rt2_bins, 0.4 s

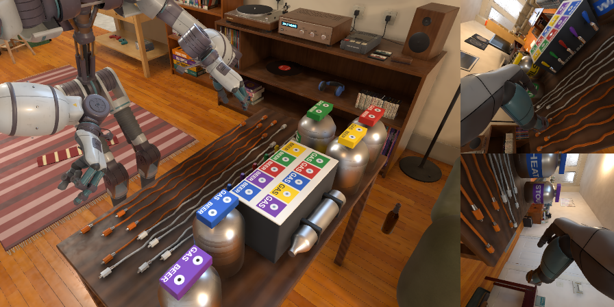R 516 -411 162, 2 -84 -54, 100 -2 8, 48, tips 22 9 153, 22 102 155, 8 54 93. L 622 174 224, 3 36 -93, -100 -1 -4, 46, tips 22 -10 153, 22 -98 154, 9 -54 93. Base. Camera 1249 -584 781, -51 59 -63, 76 65 -1

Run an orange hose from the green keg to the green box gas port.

0 128 128 111 129 129 128 205 128 138 128 129 117 128 128 128 128 104 164 106 171 125 128 208 128 118 128 129 139 128 128 128 128 128 128 128
